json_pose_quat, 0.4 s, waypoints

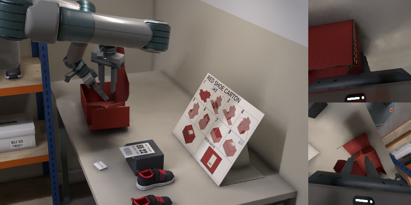R 517 26 199, 6 16 -99, -52 85 10, 40. L 656 290 22, 55 -20 -81, 35 94 0, 9. Base. Camera -313 -1428 898, 54 73 -42, 81 -58 3
{"right": {"position": [0.517, 0.026, 0.199], "rotation": [0.051, -0.269, 0.959, 0.068], "gripper": 0.040}, "left": {"position": [0.656, 0.290, 0.022], "rotation": [0.303, 0.167, 0.937, -0.054], "gripper": 0.009}, "base": [0.000, 0.000, 0.000]}

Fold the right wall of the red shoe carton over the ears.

{"right": {"position": [0.499, -0.025, 0.205], "rotation": [0.016, 0.004, 0.998, 0.054]}, "left": {"position": [0.659, 0.287, 0.007], "rotation": [0.321, 0.163, 0.931, -0.060], "gripper": 0.008}}
